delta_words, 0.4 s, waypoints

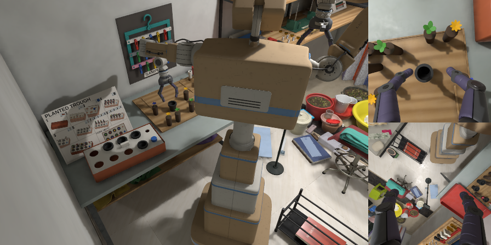R 571 600 1169, 0 100 0, -95 0 31, 126, tips 0 -74 146, 0 74 147. L -144 999 1378, 15 95 -28, -87 0 -49, 71, tips 0 44 146, 0 -43 147. Base. Camera 1127, -4 66 75, 100 5 0

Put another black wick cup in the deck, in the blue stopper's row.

R right 0 tipaway 0 L right 8 down 18 away 23 tipaway 1 ccw 3 open 1t500500500i500500500
